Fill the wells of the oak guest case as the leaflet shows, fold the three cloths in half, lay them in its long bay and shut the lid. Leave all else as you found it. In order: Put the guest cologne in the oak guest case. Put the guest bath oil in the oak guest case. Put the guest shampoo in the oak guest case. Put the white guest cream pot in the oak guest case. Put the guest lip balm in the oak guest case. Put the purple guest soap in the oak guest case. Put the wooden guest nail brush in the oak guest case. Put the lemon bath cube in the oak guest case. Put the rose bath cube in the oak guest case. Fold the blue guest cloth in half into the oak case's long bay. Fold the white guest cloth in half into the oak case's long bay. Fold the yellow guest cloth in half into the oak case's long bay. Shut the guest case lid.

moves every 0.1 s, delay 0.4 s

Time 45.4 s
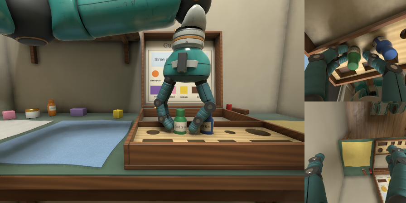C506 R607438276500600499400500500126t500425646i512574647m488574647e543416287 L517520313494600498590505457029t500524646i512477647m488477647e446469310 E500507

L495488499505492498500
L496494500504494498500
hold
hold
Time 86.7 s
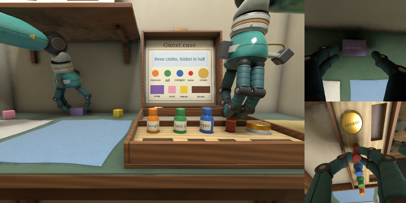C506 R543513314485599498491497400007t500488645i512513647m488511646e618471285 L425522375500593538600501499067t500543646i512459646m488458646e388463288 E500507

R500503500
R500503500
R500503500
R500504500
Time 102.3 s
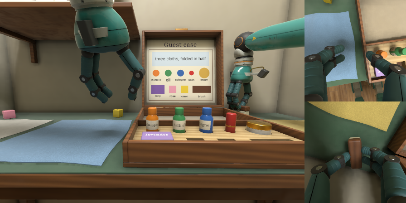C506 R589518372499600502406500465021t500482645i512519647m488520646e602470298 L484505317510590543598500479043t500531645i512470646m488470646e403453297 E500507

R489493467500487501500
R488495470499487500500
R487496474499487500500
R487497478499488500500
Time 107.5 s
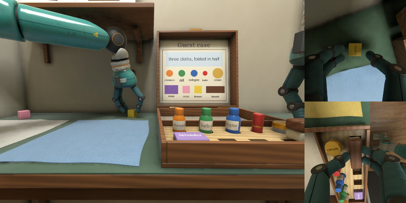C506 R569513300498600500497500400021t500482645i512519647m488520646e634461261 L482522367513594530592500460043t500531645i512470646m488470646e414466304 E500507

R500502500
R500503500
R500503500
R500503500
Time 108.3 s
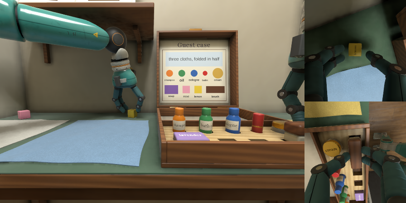C506 R568514299498600500495500400021t500482645i512519647m488520646e633461262 L482522367513594530592500460043t500531645i512470646m488470646e414466304 E500507

Rt500506498i500494498m500494498 L500500502500499500500t500499500i500501500m500501500
Rt500499500i500499500m500499500 L501501503t500495499i500504499m500504499
Rt500499500i500502500m500502500 L501502503499499500500t500499500i500501500m500501500
Rt500498500i500503500m500503500 L501503504499498500500t500494499i500505499m500505499
Rt500497500i500504500m500504500 L501502504t500499500i500501500m500501500
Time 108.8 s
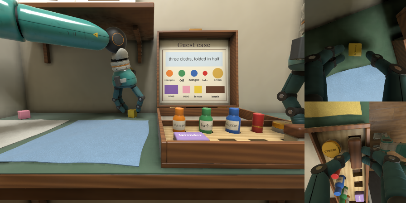C506 R568515299498600500495500400021t500482645i512519647m488520646e633462262 L482522367513594530592500460043t500531645i512470646m488470646e414466304 E500507

Rm500503500 L501502503500499501500t500494499i500504499m500505499
Rt500497500m500501500 Lt500502501i500499501m500499501
hold
hold
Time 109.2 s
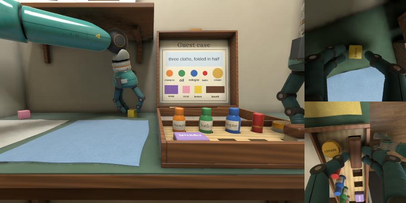C506 R568515299498600500495500400025t500479646i512521647m488522647e633462262 L482523368512595529593500462038t500528645i512472646m488473646e416466305 E500507

Rt500499500
R500499500 Lt500496500i500504500m500504500
R500493500 Lt500495500i500505500m500505500
R500486501 Li500505500m500505500
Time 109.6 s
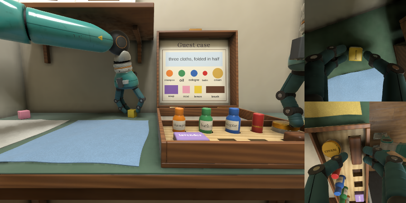C506 R568515299498600500495500400031t500476646i512524647m488524647e633462262 L482523369511595530593500463036t500526645i512473646m488474646e417467305 E500507

R501479504 Lt500495500i500505500m500505500
R503475508500499500500 Lt500495500i500505500m500505500
R508477516 Lt500495500i500505500m500505500
R514481524500498499500 Lt500498499i500501499m500502499
R519486528 L501500500t500494498i500504498m500505498
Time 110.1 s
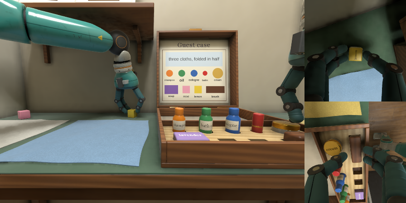C506 R568512299498600500495500400032t500475646i512524647m488524647e633461262 L482523369511595530593500463029t500523645i512477647m488477647e417467305 E500507

R521491529500499499500 Lt500490496i500507497m500508497
R522494529e497499505 Lt500489496i500508498m500509497
R522495529501499499500 Lt500489496i500508498
R522496528501499499500
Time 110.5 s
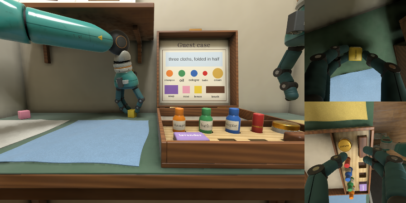C506 R573502308498600500497500400032t500475646i512524647m488524647e632460265 L482523369511595530593500463025t500522646i512479647m488480647e417466305 E500507

R520498526
R517499523
R514499519501499499500
R512499516
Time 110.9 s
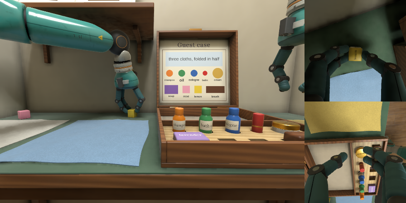C506 R582499320499600500498500400032t500475646i512524647m488524647e631460267 L482523369511595530593500463023t500520645i512480646m488480647e417466305 E500507

R510499513
R506500507
hold
R500500500
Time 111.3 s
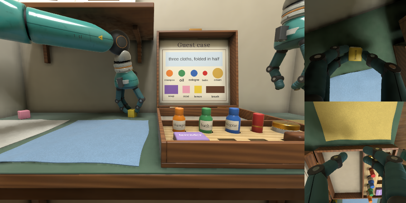C506 R589498329499600500499500400032t500475646i512524647m488524647e629461270 L482523369511595530593500463023t500520645i512480646m488480647e417466305 E500507

hold
L499500499501500499500
L497496493502499499500
L494493487504498498500
L490492479506498498500
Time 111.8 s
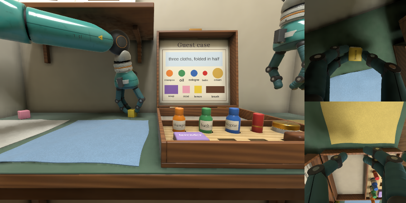C506 R592498332500600500500500400032t500475646i512524647m488524647e628462271 L482523369511595530593500463023t500520645i512480646m488480647e417466305 E500507

L488494473506497498500
L489494467506496498500
L492494463506495498500
L497493462503495499500
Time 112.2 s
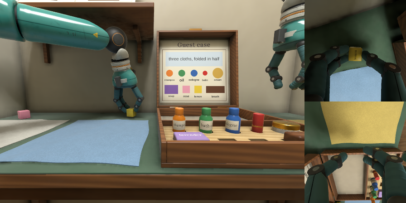C506 R592498332500600501500501400032t500475646i512524647m488524647e628462271 L481521366513594533593500464023t500520645i512480646m488480647e412466304 E500507

L500493462500494500500e493489494
L502492462499494500500
L503491462499494500500
L503491462498494501500
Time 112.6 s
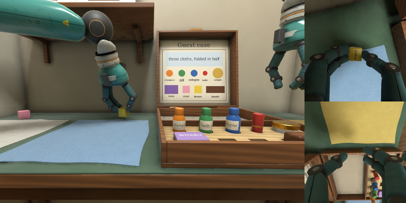C506 R592498332500600501500501400032t500475646i512524647m488524647e628462271 L476518351513589544596500471023t500520645i512480646m488480647e399463296 E500507

L504491462497494501500
L509492463497495500500
L513492464497496500500
L517493465496496501500e523488511
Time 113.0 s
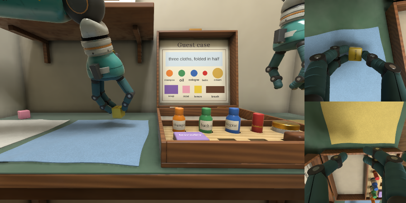C506 R592498332500600501500501400032t500475646i512524647m488524647e628462271 L477515336510589544598499478023t500520645i512480646m488480647e398460295 E500507

L520494467496496501500
L525494470496495501500
L528495474496495500500
L533497480497496500500
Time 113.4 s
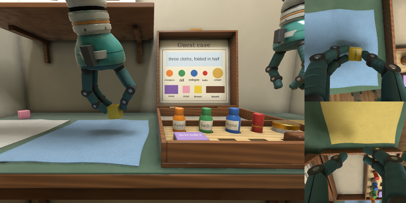C506 R592498332500600501500501400032t500475646i512524647m488524647e628462271 L480511320507591542599499486023t500520645i512480646m488480647e402457297 E500507

L536499486497497500500
L538500490
L539500492498499500500
L539500494
